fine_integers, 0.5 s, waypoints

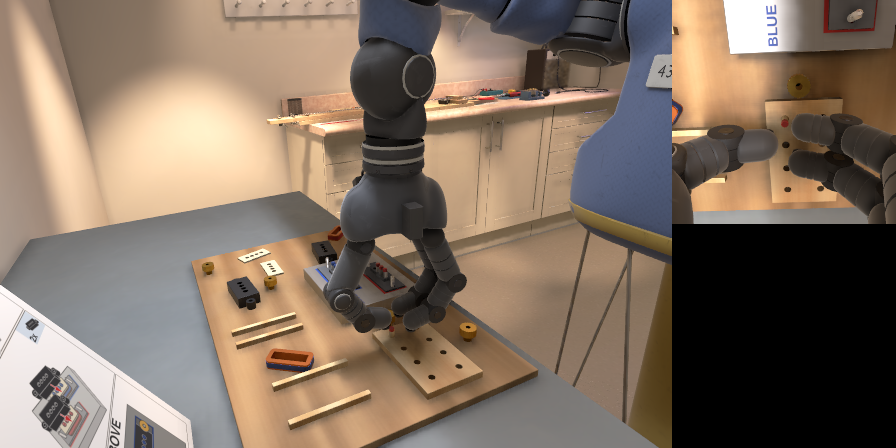R 564 -31 41, 1 0 -100, -100 3 -1, 8, tips 0 -16 158, 15 15 160, -15 15 160. Camera 749 333 319, -30 -88 -36, -94 34 -6
56436,-3143,4096,-21813,22582,-96,813,0,-1604,15837,1517,1461,15976,-1517,1456,16020

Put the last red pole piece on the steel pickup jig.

56466,-3133,2934,-21279,23102,-46,831,0,-1535,15771,1517,1504,15991,-1517,1508,15971
